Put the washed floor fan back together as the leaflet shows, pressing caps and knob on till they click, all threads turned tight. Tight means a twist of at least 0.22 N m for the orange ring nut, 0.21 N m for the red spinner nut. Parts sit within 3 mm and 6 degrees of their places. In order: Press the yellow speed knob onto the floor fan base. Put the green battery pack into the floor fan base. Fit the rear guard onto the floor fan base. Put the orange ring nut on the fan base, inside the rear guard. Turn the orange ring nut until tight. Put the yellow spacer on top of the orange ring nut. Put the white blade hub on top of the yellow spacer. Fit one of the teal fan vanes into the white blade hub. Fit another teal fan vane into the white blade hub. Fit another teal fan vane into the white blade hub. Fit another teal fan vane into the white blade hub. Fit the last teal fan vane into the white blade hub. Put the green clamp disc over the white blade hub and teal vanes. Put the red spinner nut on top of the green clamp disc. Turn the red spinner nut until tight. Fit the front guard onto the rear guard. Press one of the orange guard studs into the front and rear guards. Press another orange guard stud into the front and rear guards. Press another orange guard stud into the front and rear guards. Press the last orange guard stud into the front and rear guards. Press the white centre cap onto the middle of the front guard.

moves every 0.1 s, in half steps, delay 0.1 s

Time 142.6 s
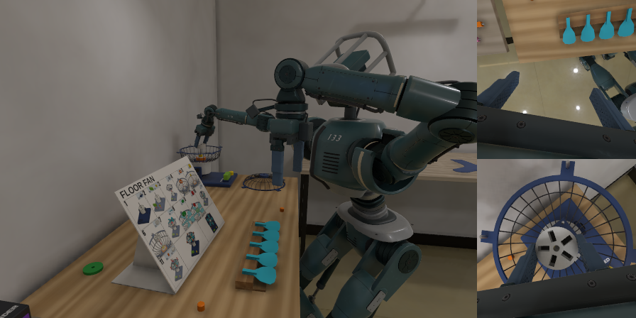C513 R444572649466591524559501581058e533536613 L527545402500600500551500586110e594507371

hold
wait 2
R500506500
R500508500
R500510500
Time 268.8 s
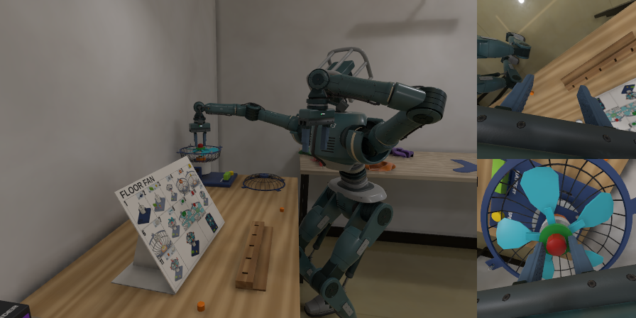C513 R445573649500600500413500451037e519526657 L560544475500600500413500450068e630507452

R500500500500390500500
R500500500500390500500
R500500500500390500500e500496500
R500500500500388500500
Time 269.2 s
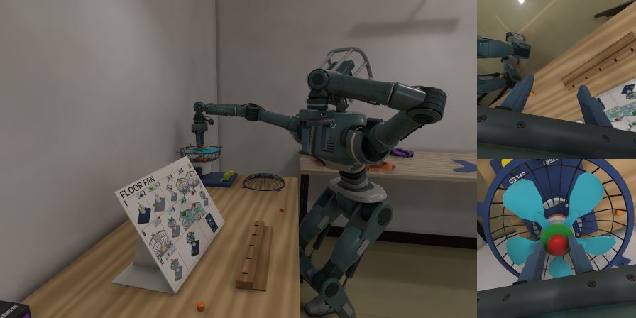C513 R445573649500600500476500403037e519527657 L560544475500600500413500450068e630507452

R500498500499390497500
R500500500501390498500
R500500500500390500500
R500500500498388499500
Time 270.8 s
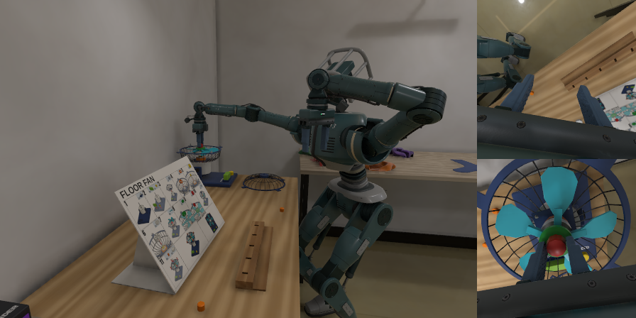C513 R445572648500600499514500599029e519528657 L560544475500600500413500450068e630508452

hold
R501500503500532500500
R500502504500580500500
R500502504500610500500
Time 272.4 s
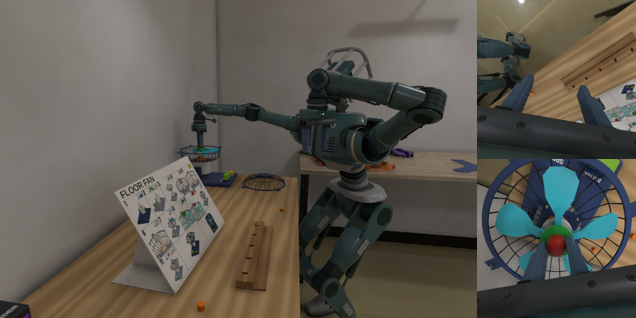C513 R445572648501600499521499402029e519527657 L560544475500600500413500450068e630507452

R500502504502622501500
R500502504502620501500
R500502504502622501500
R500500504502624501500e501490498
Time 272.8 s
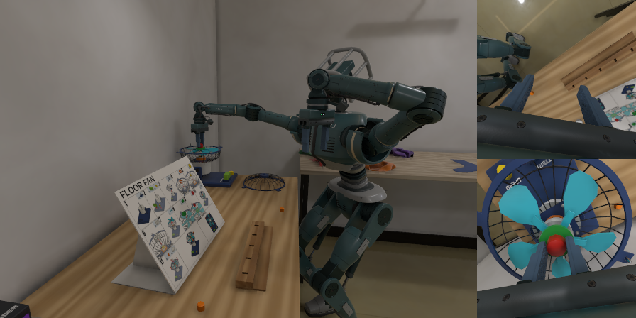C513 R445572648500600499447499415029e519526657 L560544475500600500413500450068e630507452

R500500504503622499500
R500500504503620499500
R500500504502622501500
R500500504502622501500
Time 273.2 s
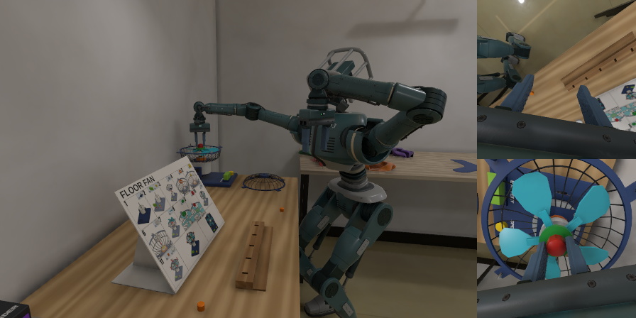C513 R445573648500600499401500487029e519525657 L560544475500600500413500450068e630508452

R500500504500622500500
R500500504500624500500
R500500504502620501500
R500500504502590501500
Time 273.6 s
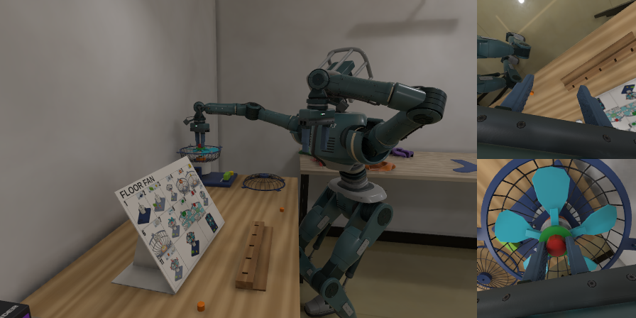C513 R445573648500600500428500570029e519525657 L560544475500600500413500450068e630508452

R500500504500544500500
hold
hold
R500500500500500500500
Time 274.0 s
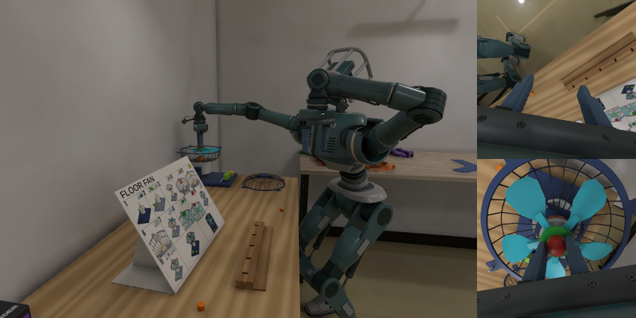C513 R445573648500600500461500592029e519525657 L560544475500600500413500450068e630508452

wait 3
R499500502500500500510
R499500502500500500508
R500500500
hold
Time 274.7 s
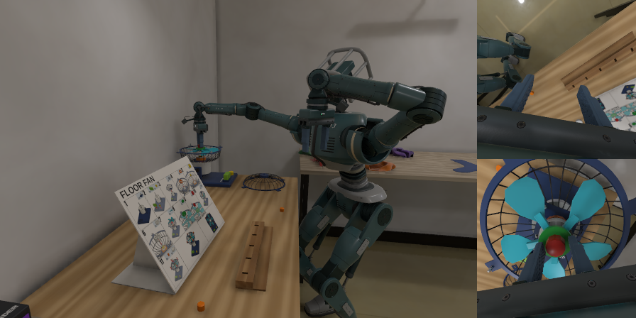C513 R445573649500600500461500592037e519525657 L560544475500600500413500450068e630508452

R500500500500496500500
R501500503500460500500
R501500503501418498500
R502500501501394498500
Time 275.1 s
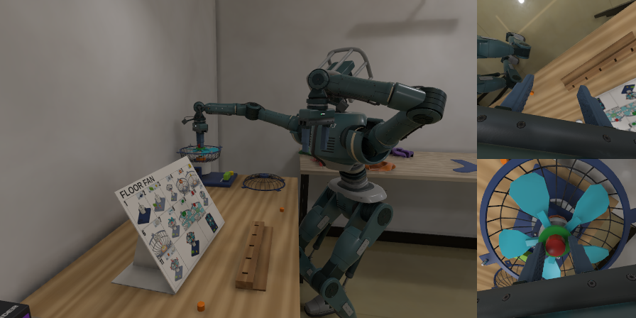C513 R445573649500600500443500582037e519525657 L560544475500600500413500450068e630508452

R500500500500390500500
R499500502500390500500
R500500500500390500500
R500500500500390500500
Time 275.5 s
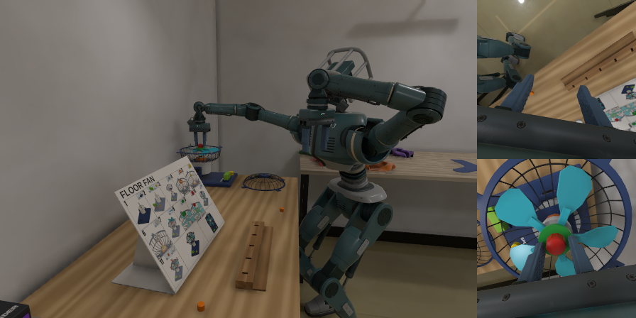C513 R445573649500600500401500515037e519526657 L560544475500600500413500450068e630508452

R500500500500388500500
R500500500501388498500
R501500498501390498500
R501500498498390499500
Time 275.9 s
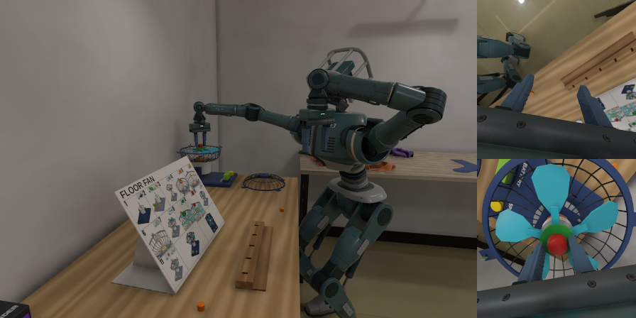C513 R445573649501600500422501438037e519527657 L560544475500600500413500450068e630508452

R500500500498390499500
R499500502500390500500
R498500499500390500500e501496498
R500500500500390500500
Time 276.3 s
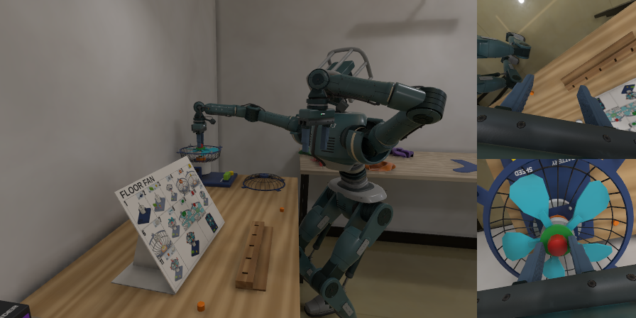C513 R445573649500600500492500400037e519527658 L560544475500600500413500450068e630508452

R501500498500388500500
R500500500500390500500
R500500500500390500500
R500500500501390498500
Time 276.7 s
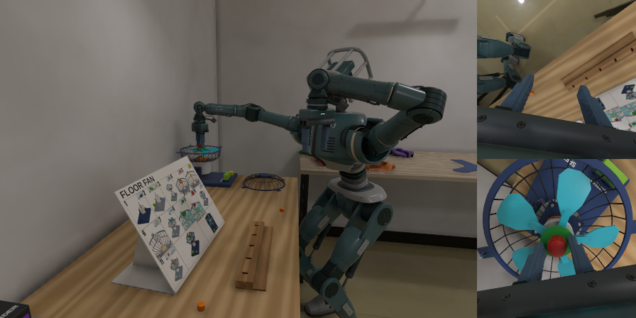C513 R445572649500600500568500427037e519527658 L560544475500600500413500450068e630508452

R500500500501390498500
R499500497498388499500
R500500500498390499500
R502500501500390500500
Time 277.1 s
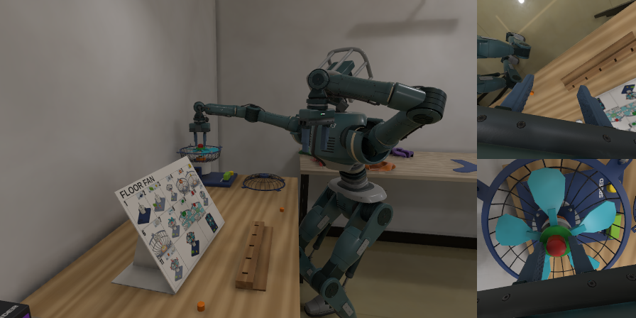C513 R445573648500600500600500500037e519528658 L560544475500600500413500450068e630508452

R500500500500390500500
R500500500501390498500
R500500500501390498500
R500500500500390500500e500494500
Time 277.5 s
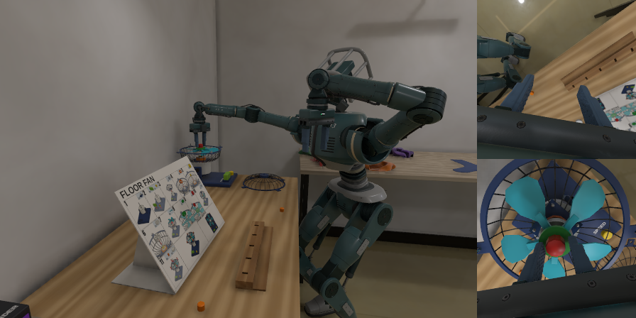C513 R445572649500600500568500573037e519529658 L560544475500600500413500450068e630508452

R500500500500394500463
R500498500500432500500
R500500500500474500500
hold
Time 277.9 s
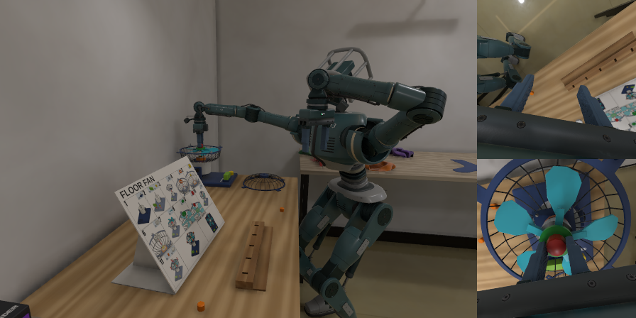C513 R445572648500600500514500599029e519528658 L560544475500600500413500450068e630508452

R502500501500506500500
R502500501500544500500
R502500501500590500500
R502500501500614500500
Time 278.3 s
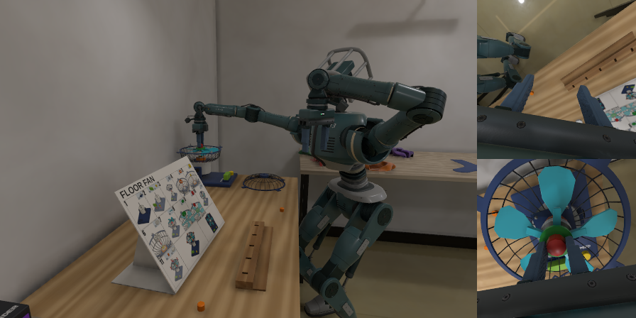C513 R445572648500600500534500594029e519528658 L560544475500600500413500450068e630508452

R502500501500622500500
R501500503500622500500
R501500503500622500500
R501500503500622500500
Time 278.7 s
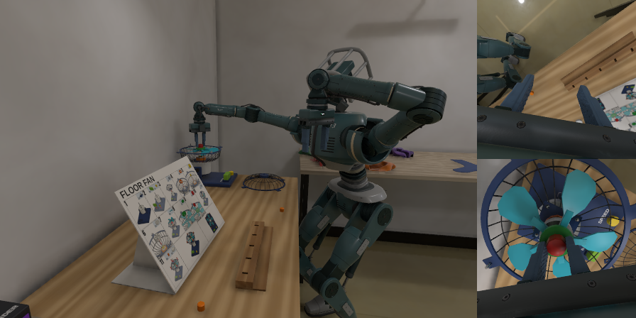C513 R445573648500600500594500534029e519528658 L560544475500600500413500450068e630508452

R501500503502622501500
R501500503502620501500e504490500
R501500503502622501500
R501500503502622501500
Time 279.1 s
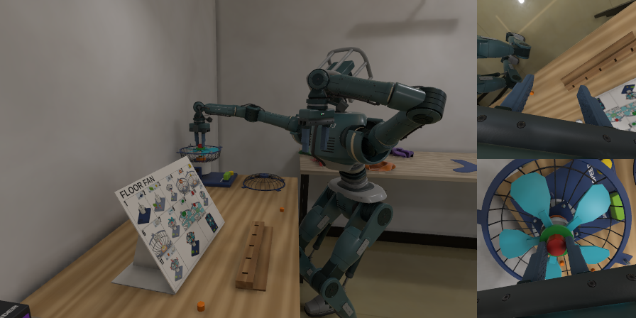C513 R445573648501600500586499449029e519528657 L560544475500600500413500450068e630508452

R501500503502622501500
R502500501502620501500
R502500501502622501500
R502500501502620501500
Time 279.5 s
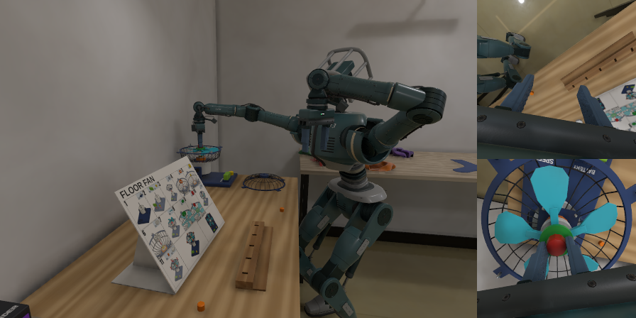C513 R445573648501600499515499401029e519527657 L560544475500600500413500450068e630508452

R502500501502620501500
R502500501502620501500
R502500501503620499500
R502500501501620498500
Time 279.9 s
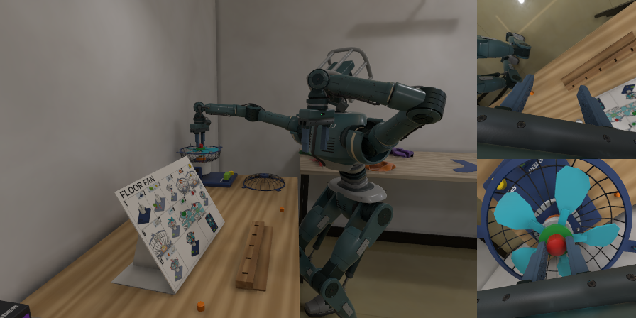C513 R445573648500600500433500426029e519527658 L560544475500600500413500450068e630508452

R502500501500620500500e501490498
R502500501500620500500
R502500501500620500500
R502500501500618500500
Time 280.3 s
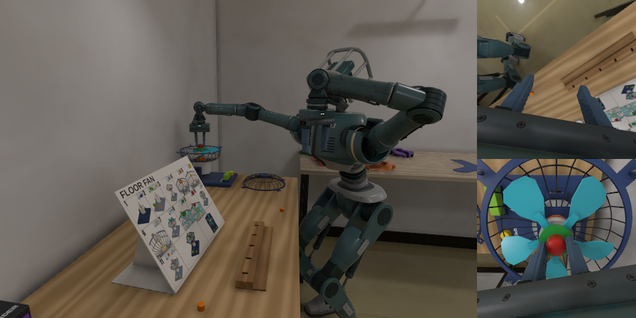C513 R445573648500600500400500506029e519526657 L560544475500600500413500450068e630508452

R502500501500620500500
R502500501500620500500
R500500500500614500500
R500500500500574500500
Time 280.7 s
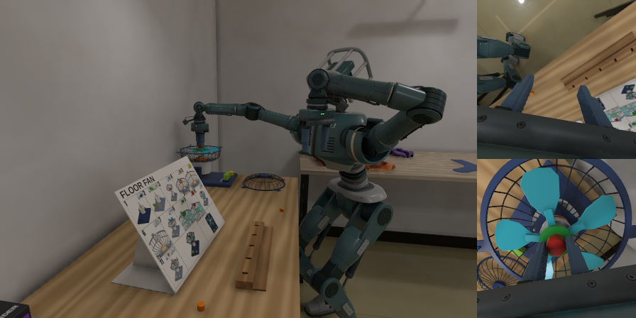C513 R445573648500600500441500581029e520525657 L560544475500600500413500450068e630508452

hold
hold
R502500501500500500500
hold
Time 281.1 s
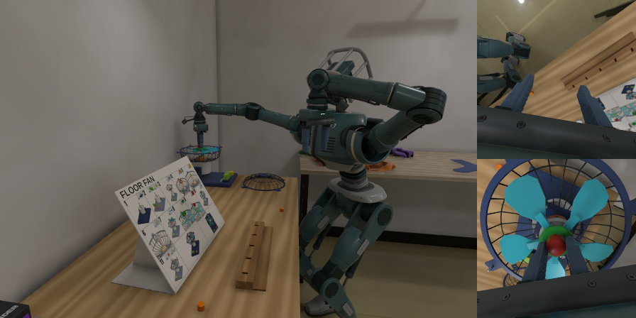C513 R445573648500600500460501592029e519525657 L560544475500600500413500450068e630508452

hold
R500500500500500500510
R500500500500500500508
hold
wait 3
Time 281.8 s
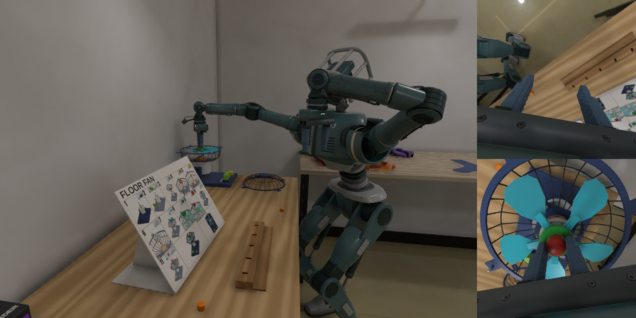C513 R445573648500600500461500592030e519525657 L560544475500600500413500450068e630508452

R500500500500496500500
R500498500500458500500
R500498500500414500500
R500500500500394500500
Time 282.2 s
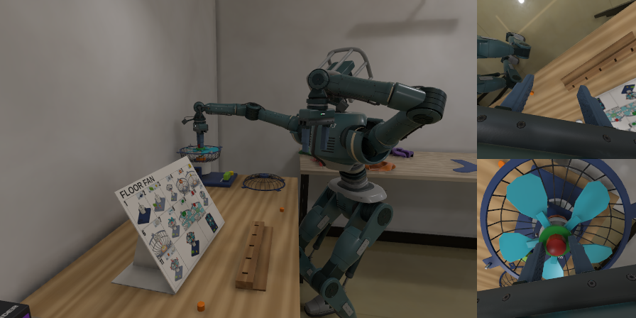C513 R445573648500600500449500586037e519525657 L560544475500600500413500450068e630508452

R500500500500388500500
R500500500501386498500
R500500500501388498500
R500500500500388500500
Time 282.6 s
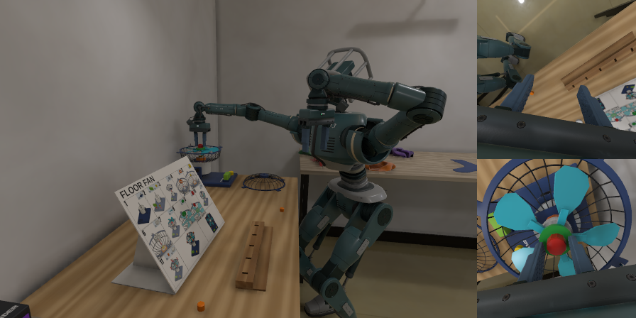C513 R445572648500600500402501522037e519526657 L560544475500600500413500450068e630508452

R500500500500388500500e502494501
R500500500500388500500
R498498499500388500500
R500500500500388500500
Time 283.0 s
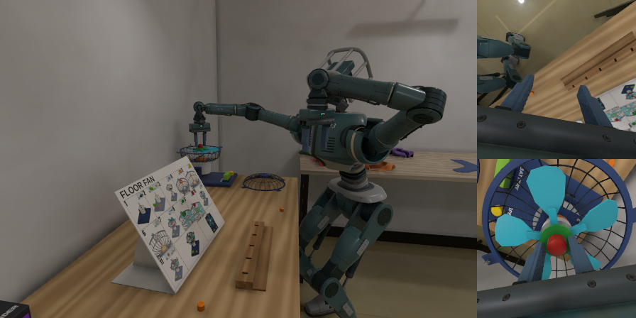C513 R445572648500600500418500442037e519526657 L560544475500600500413500450068e630507452

R500500500500386500500
R500500500501388498500
R500500500501388498500
R501500498498388499500
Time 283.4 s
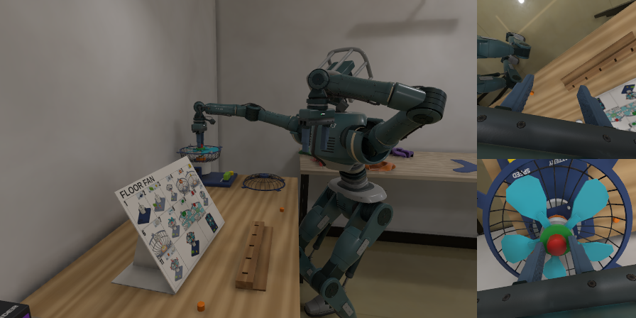C513 R445572648500600500488500401037e519527657 L560544475500600500413500450068e630508452

R500500500498388499500
R500500500500388500500
R500500500500388500500
R500500500500388500500
